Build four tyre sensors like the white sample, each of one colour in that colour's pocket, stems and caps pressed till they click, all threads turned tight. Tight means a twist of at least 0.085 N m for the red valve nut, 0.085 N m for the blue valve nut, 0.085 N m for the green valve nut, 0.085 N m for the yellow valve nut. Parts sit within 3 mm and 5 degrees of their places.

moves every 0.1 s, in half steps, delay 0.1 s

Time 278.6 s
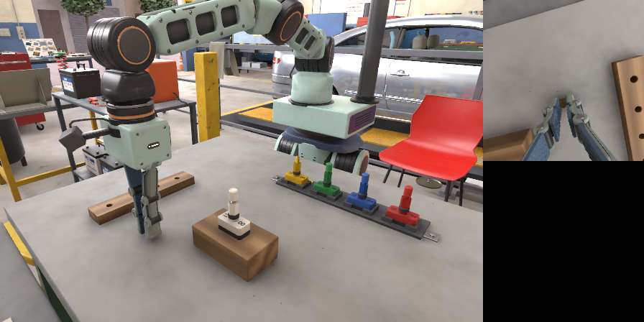C524 R459573357499600501426499567011e515492423

R500472500
R510452507
R526440518
R547434529
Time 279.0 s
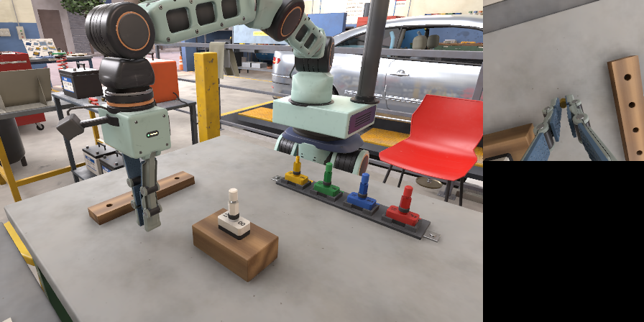C524 R459569357499600501426499567011e516488424

R567440542
R579452551502500499500
R584462554
R586468557e577420545
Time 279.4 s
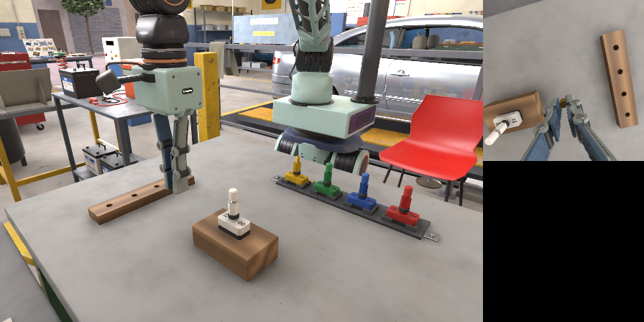C524 R472555366499600500426500567011e531466430

R588472559e572430548
R586476557e563436553
R586476557
R589476558
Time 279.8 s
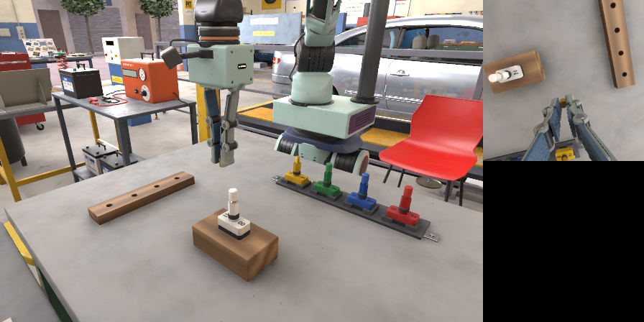C524 R491548379499600499426500567011e546449441

R589476558
R586482557
R585488556
R579500551
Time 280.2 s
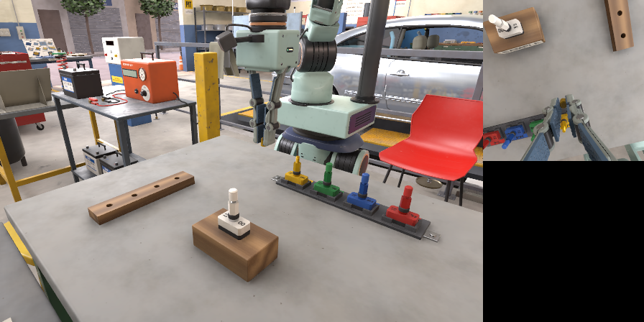C524 R511544391499600499426500567011e556437458

R572514545
R553530533
R530540520
R514542509
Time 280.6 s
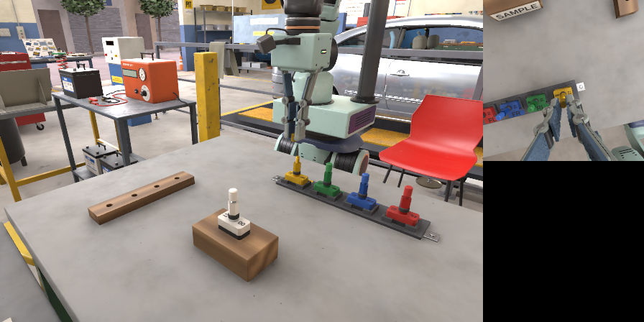C524 R526546401499600500426499567011e559432469

R505534504
R500520500e509506488
hold
R500502500
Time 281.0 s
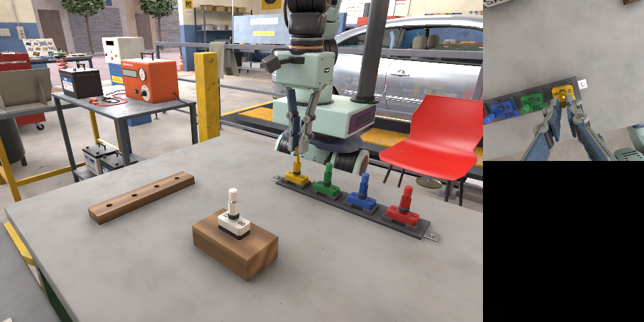C524 R528553403500600501426499568011e560433466

hold
hold
R502502499
R502506499
R499514498
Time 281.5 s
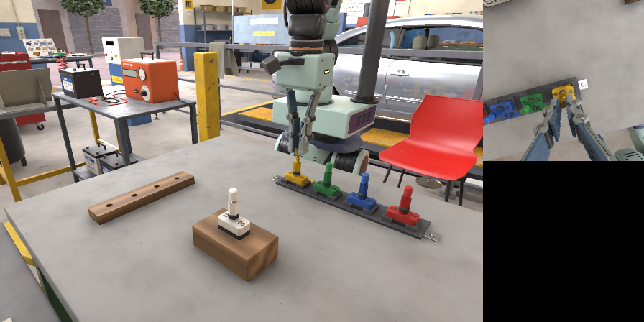C524 R528554402500600500426500567011e561433466

R498520501
R500518500
R500514500
R500514500
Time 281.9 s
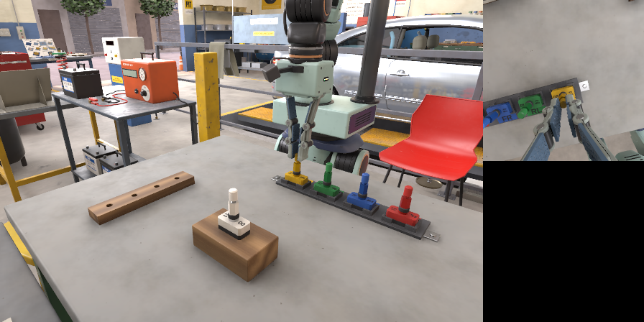C524 R528557402500600500426500567011e561434463

R500516500
R500514500500500500500
hold
R500504500
R500494500
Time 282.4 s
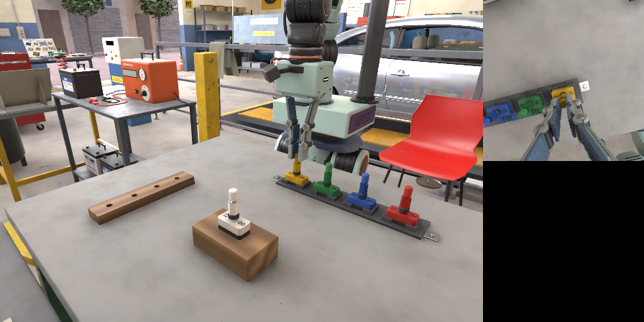C524 R528558402500600500426500567011e561434463

R500492500
hold
hold
hold
R500502500
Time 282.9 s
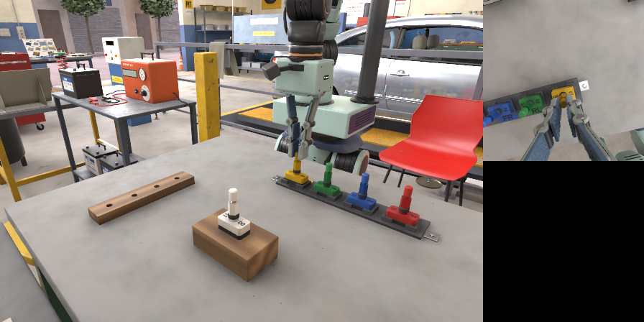C524 R528557402500600500426500567011e561434464

R500506500
R500506500
hold
hold
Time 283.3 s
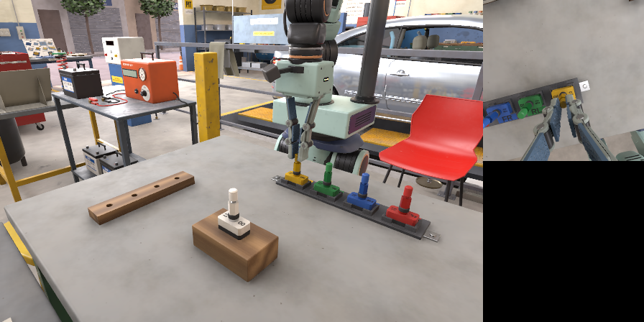C524 R528558402500600500426500567011e561434464

R500500500500500500540
R500500500500500500540
R500500500500500500540
R500500500500500500536
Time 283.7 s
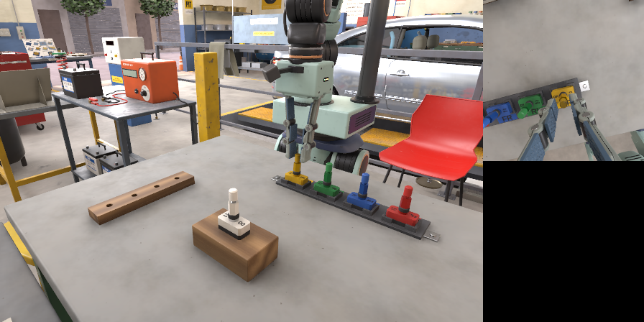C524 R528558402500600500426500567030e561434464

hold
hold
hold
Re491498502
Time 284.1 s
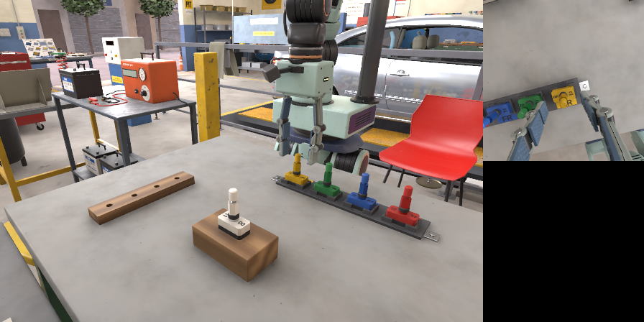C524 R528558402500600500426500567060e561434464

Re481496505
Re478496507
R500500500e476496508
R500496500e477496510
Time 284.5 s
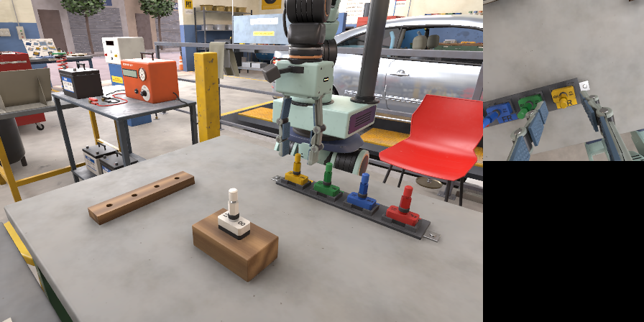C524 R528558402500600500426500567060e557433465

R501482502e483492518
R501464504
R503444510
R505432519
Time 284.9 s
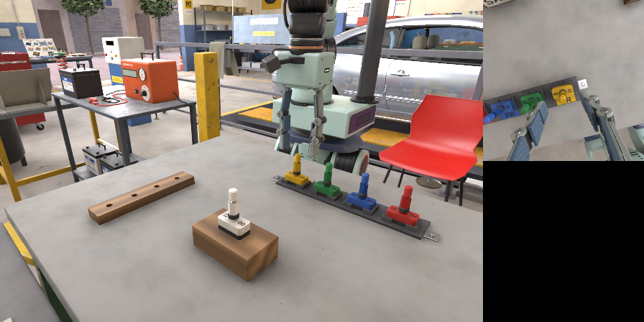C524 R528554403500600500426500568060e554432469

R507426530
R510430536
R508444534
R507460525
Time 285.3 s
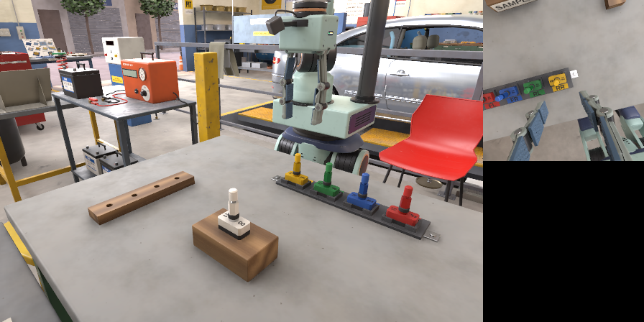C524 R530537409500600499426500568060e553428483

R505480514
hold
hold
hold
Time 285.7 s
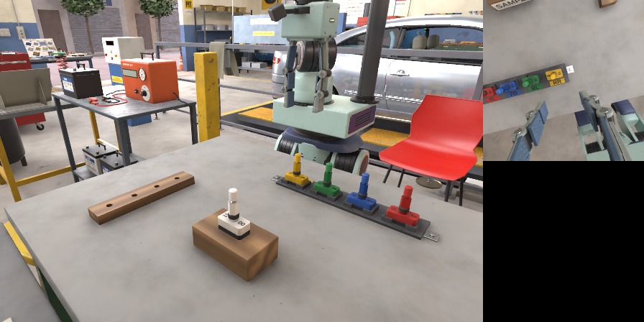C524 R530533412500600500426500568060e553427489

hold
hold
hold
hold
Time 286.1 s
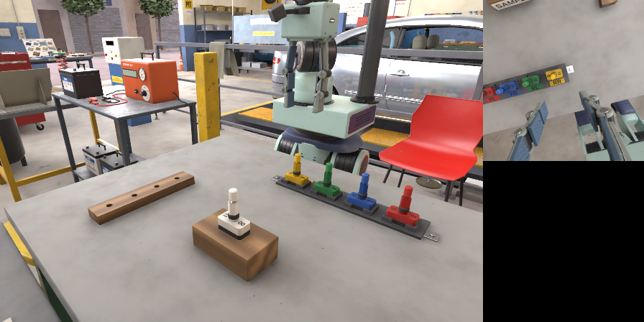C524 R530533412500600500426500568060e553427489

hold
hold
hold
hold
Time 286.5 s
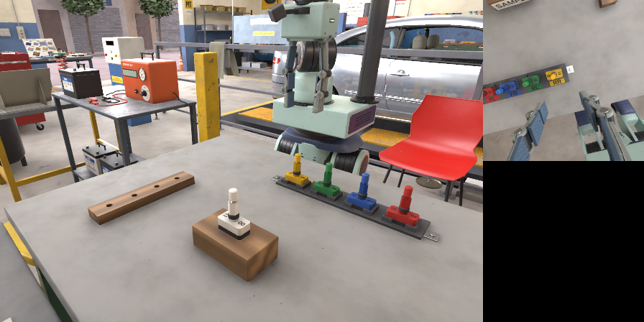C524 R530533412500600500426500568060e553427489

done
